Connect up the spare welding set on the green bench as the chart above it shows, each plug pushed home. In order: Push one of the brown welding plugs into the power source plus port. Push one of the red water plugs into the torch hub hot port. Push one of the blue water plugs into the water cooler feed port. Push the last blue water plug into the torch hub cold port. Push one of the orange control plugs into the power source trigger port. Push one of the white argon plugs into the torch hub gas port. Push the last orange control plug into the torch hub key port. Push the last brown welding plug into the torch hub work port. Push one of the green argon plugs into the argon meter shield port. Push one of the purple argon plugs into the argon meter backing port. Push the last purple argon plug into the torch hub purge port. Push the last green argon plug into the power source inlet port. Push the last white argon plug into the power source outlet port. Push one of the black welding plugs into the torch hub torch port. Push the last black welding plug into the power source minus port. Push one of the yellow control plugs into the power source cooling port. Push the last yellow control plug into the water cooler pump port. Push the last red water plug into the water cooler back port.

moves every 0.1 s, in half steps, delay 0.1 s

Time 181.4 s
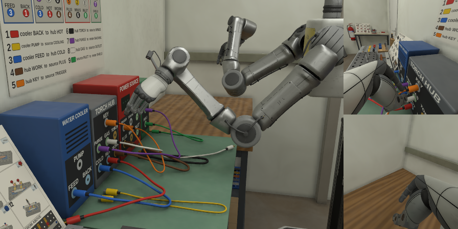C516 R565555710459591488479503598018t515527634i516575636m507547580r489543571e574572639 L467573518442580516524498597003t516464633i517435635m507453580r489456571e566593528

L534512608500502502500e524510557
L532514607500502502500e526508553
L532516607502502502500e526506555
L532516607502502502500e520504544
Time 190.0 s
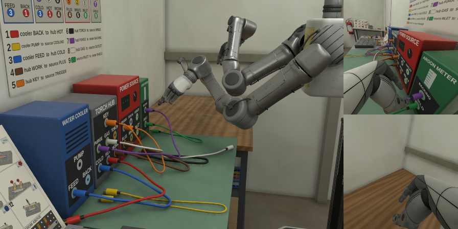C516 R566556711459591488479503598018t515527634i516575636m507547580r489543571e574572639 L491588612438576520528498596010t516468634i516430636m507453580r489457571e565584556

L524570551e488486502
L516588530502504500500e488494490
L510598515e500506488
L507578507e503508493
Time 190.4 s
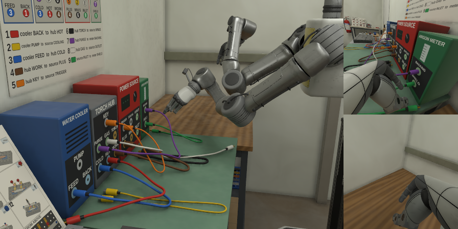C516 R566555710459591488479503598018t515527634i516575636m507547580r489543571e574572639 L495605621437575521530499595010t516468634i516430636m507453580r489457571e564583556

L504540501e501502496
hold
hold
hold
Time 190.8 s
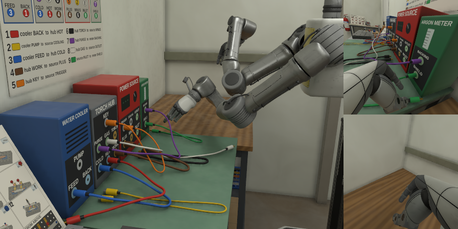C516 R566555710459591488479503598018t515527634i516575636m507547580r489543571e574571639 L495611621438575521530498595010t516468634i516430636m507453580r489457571e564583555

L477516505e492486511
L453534513502500500500e479466519
L446540516e471454524
L453536513502502498500e475456524
